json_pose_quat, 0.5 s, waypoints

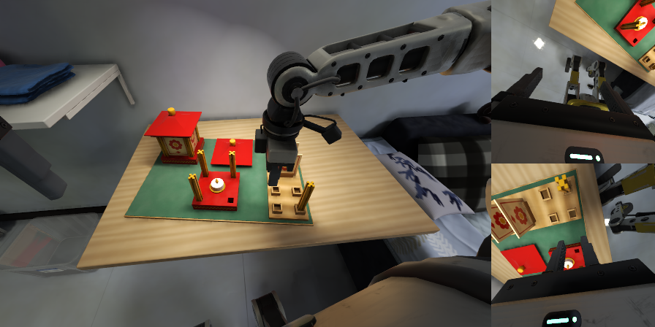R 345 -172 929, 1 1 -100, -93 38 0, 30. L 287 186 1089, 0 0 -100, 0 -100 0, 110. Base. Head -19 46. Camera 116 -27 1236, 66 -23 -72, -33 -94 0
{"right": {"position": [0.345, -0.172, 0.929], "rotation": [0.006, -0.557, 0.830, 0.002], "gripper": 0.030}, "left": {"position": [0.287, 0.186, 1.089], "rotation": [0.001, 1.000, 0.001, 0.000], "gripper": 0.110}, "base": [0.000, 0.000, 0.000], "head": [-0.338, 0.799]}

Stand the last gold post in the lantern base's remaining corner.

{"right": {"position": [0.305, -0.256, 0.929], "rotation": [0.003, -0.557, 0.830, 0.001], "gripper": 0.032}}
